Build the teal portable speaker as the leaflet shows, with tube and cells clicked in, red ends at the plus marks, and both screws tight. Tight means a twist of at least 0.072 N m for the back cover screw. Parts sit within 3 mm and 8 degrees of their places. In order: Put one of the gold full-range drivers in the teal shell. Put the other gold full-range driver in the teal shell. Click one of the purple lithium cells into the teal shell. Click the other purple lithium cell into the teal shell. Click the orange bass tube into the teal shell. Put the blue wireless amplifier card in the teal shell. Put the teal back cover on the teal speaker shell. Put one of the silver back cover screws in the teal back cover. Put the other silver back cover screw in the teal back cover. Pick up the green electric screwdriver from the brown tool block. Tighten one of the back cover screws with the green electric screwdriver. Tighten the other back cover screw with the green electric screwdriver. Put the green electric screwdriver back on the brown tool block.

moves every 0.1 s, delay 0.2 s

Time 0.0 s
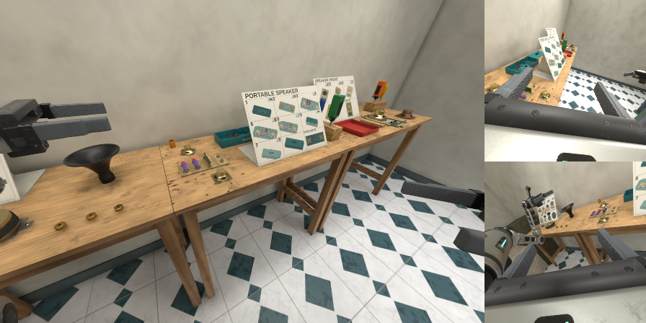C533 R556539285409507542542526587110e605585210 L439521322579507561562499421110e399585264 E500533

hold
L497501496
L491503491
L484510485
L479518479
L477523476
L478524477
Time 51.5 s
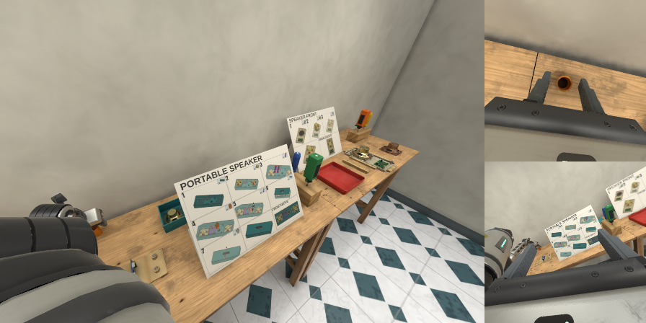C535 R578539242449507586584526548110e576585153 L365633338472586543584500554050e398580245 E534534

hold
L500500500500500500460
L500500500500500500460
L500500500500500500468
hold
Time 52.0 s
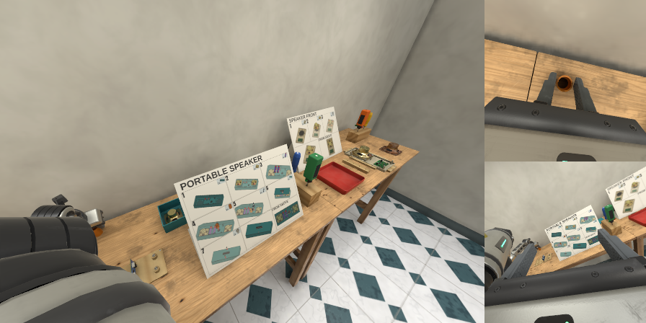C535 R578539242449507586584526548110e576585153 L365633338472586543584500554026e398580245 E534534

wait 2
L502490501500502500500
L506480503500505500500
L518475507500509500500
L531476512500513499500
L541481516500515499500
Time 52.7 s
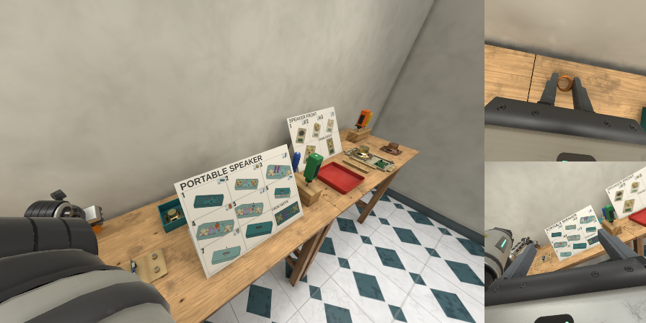C535 R578539242449507586584526548110e576585153 L369626340475586545588500547026e396577244 E534534

L546487518500515500500
L549492519500516500500
L549495519500516500500
L549497519500516499500
L550499518500516499500
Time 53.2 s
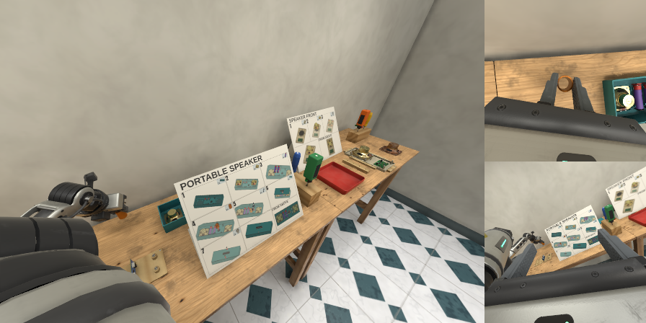C535 R578539242449507586584526548110e576585153 L394619349489586550598500520026e393576250 E534534

L550499518500515500500
L549499518500515500500
L549499518500516499500e497497530
L550499518500516499500e498495532
L550499518500516500500
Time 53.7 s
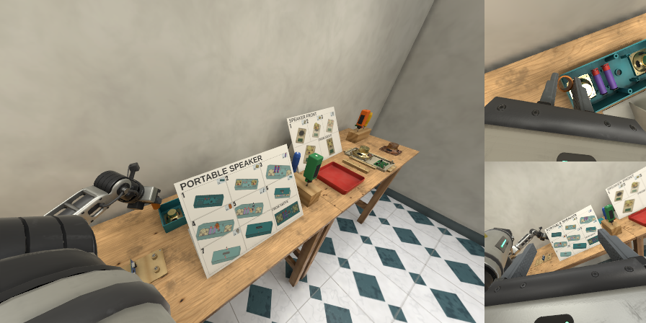C535 R578539242449507586584526548110e576585153 L421619359505586551600500490026e392576264 E534534

L549499518500516500500
L549500517500515499500
L548502516500515499500
L537512513501512500500
L524521509501508500500
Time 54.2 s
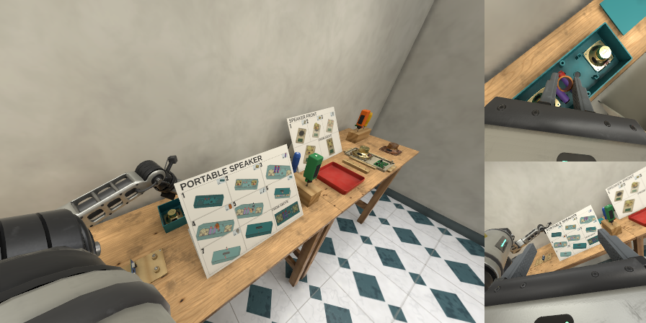C535 R578539242449507586584526548110e575585153 L449619369520586547592500462026e395573285 E534534

L512524504500505499500
L503521500
L500513499
hold
hold
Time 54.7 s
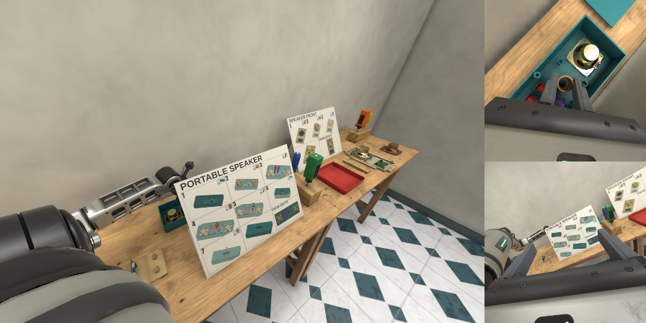C535 R578539242449507586584526548110e575585153 L455629371524586546589500454026e399576288 E534534

hold
L499502500
L499504499
L499506499
L500507500500500501500
L500505500
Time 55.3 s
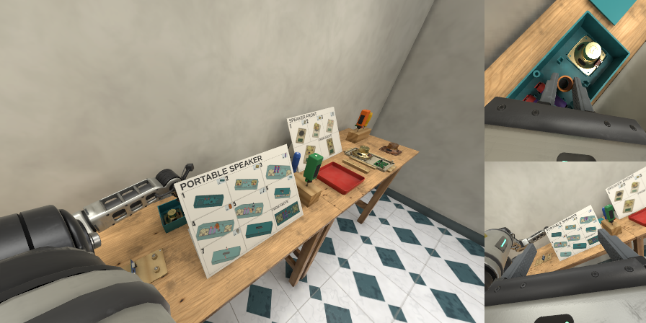C535 R578539242449507586584526548110e575585153 L455631371524586545589500454026e399577288 E534534

hold
hold
L500505500
L500509500
L500512500
L500513500
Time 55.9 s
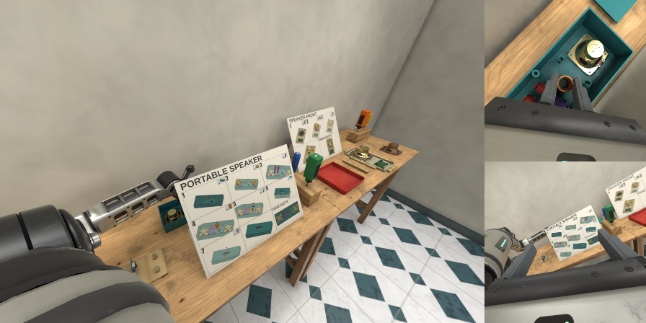C535 R578539242449507586584526548110e575585153 L455632371523586546589501454026e399578288 E534534

L500507500
L499502500
L500501500
hold
L500501500
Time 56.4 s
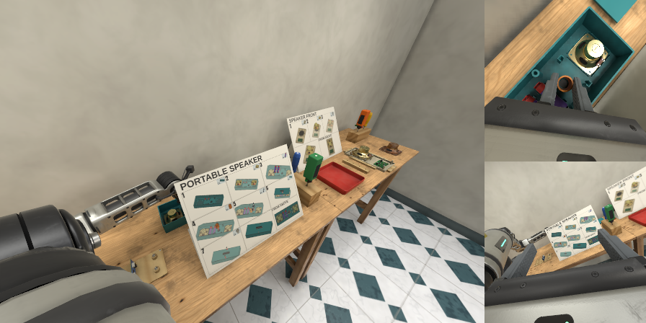C535 R578539242449507586584526548110e575585153 L455632371523586546589500454026e399578288 E534534

hold
L500501500499500500510
L500501500499500500506
hold
hold
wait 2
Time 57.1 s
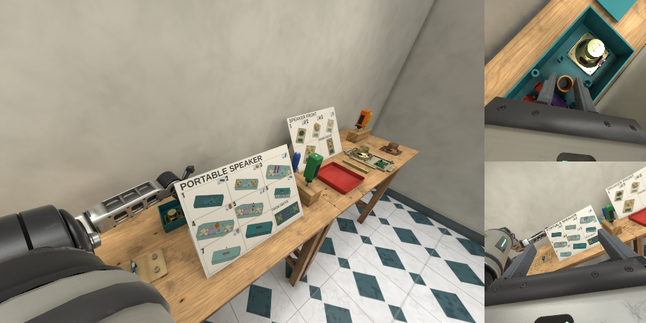C535 R578539242449507586584526548110e575585153 L455633371524586545589500454032e399578288 E534534

L500489500
L498479500500499500500
L485477498498494502500
L472482493494488503500
L466490483492485502500
L466498472492484502500
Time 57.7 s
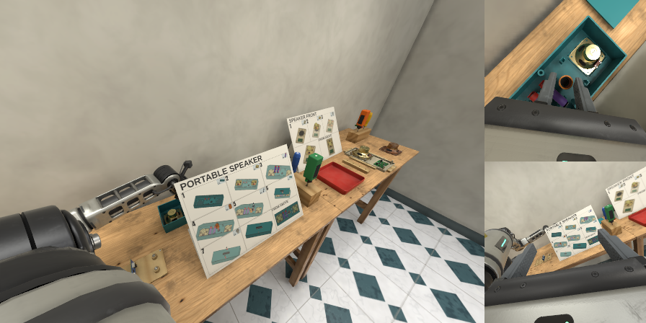C535 R578539242449507586584526548110e575585153 L450625370519587545592501460032e396573287 E534534

L469502465492484502500
L472502461492483502496
L475502459491483502500
L476502458491483501500
L477502458491483500500
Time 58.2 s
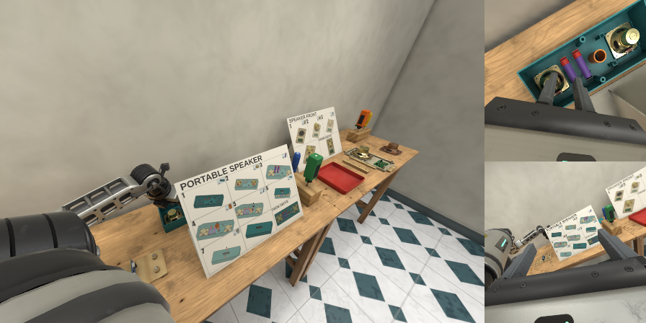C535 R578539242449507586584526548110e575585153 L433623353504594534599500489028e391573272 E534534

L478502457491484500496
L479501457491484499500
L481501456491484499500
L483501456491483498500
L486501456492483498500e514509462
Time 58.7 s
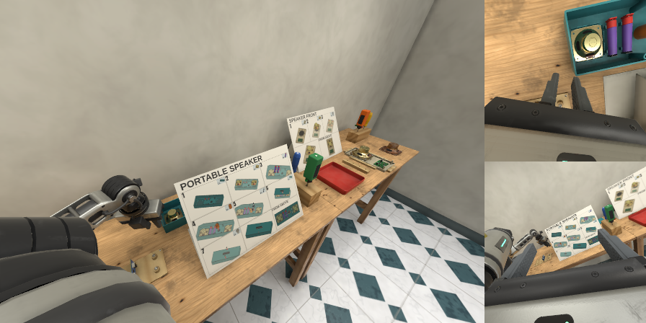C535 R578539242449507586584526548110e575585153 L421624329497598518598500520024e392574253 E534534

L494502456492484497500e518511463
L502502458492485497500e516505468
L506505468494488497500
L507509480496491498500
L505507491
